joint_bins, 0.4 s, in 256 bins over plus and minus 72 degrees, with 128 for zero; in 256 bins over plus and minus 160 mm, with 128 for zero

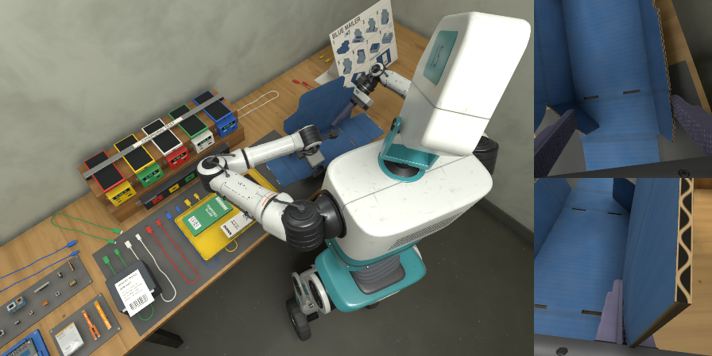R joints 61 33 -64 46 -65 84 -96, 547 -176 37, -14 73 -67, 99 16 -3, 3. L joints 72 30 -88 123 -125 82 10, 398 26 74, 30 -21 -93, -95 -15 -27, 126. Torso joints 388. Base. Camera -178 415 1049, 49 -19 -85, -38 -93 -1

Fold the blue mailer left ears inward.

128 128 128 127 128 128 128 0 115 160 134 115 162 77 78 251 128 128 128 128
